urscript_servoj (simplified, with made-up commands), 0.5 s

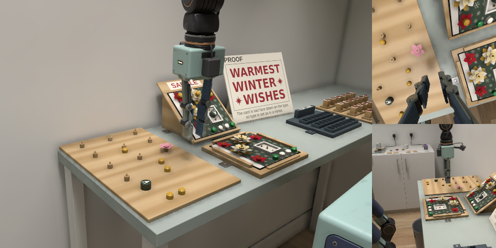R joints 12 37 -3 103 2 38 -8, 515 -125 87, 2 -1 -100, -14 -99 1, 25. Torso joints 372. Base. Camera 1 422 363, 66 -67 -34, -70 -71 4
servoj([0.2109, 0.6451, -0.0498, 1.8033, 0.0414, 0.6694, -0.1466])
rq_move(209)
set_torso([0.372])
set_base([0.000, 0.000, 0.0000])

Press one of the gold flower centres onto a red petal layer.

servoj([0.0875, 0.7581, -0.0319, 1.6933, 0.0293, 0.6912, -0.0578])
